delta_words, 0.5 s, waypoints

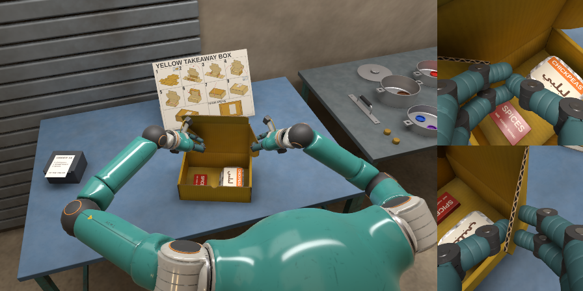R 106 833 910, -47 66 59, 76 -4 65, 1, tips 0 -6 144, 12 15 149, -12 10 145. L -88 831 909, 50 65 57, 72 4 -69, 0, tips 0 5 144, 12 -6 144, -12 -2 146. Base. Camera 1029, -2 68 74, 100 3 0

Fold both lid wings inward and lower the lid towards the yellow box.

R right 0 tipaway 0 close 1t500505498i500491497m500498499 L left 31 down 2 near 37 tipaway 5 ccw 6 tipright 4 open 40t500524502i500475502m500475501 B500500500
